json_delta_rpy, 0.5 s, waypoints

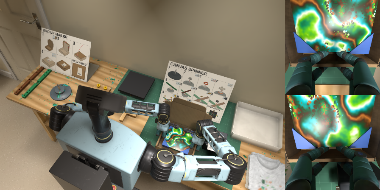R 426 -324 40, 0 5 -100, 100 4 0, 16, tips 18 -16 131, 19 16 131, -19 16 131, -19 -16 131. L 419 -126 40, 0 -6 -100, -100 -4 0, 17, tips 18 17 130, 19 -17 131, -19 -17 131, -19 16 131. Base. Camera -267 -315 1270, 57 27 -78, 44 -90 0

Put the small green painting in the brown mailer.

{"right": {"position": {"x": 0.6, "y": 4.7, "z": -9.9}, "rotation": {"roll": 0.4, "pitch": -0.1, "yaw": 0.3}, "thumb": {"thumb_x": 1.2, "thumb_y": -0.2, "thumb_z": 0.9}, "index": {"index_x": 0.0, "index_y": -0.3, "index_z": -0.2}, "middle": {"middle_x": 0.0, "middle_y": 1.0, "middle_z": 1.0}, "ring": {"ring_x": 0.0, "ring_y": 0.1, "ring_z": 0.3}}, "left": {"position": {"x": 0.0, "y": -4.0, "z": -9.8}, "rotation": {"roll": -0.4, "pitch": -0.1, "yaw": -0.2}, "grip": 0.16, "thumb": {"thumb_x": 0.7, "thumb_y": -0.3, "thumb_z": -0.2}, "index": {"index_x": 0.0, "index_y": 0.1, "index_z": 1.0}, "middle": {"middle_x": 0.0, "middle_y": 0.6, "middle_z": -0.1}, "ring": {"ring_x": 0.0, "ring_y": 0.2, "ring_z": 0.3}}, "base": {"forward": -0.1, "left": 0.0, "turn_left": 0.0}}
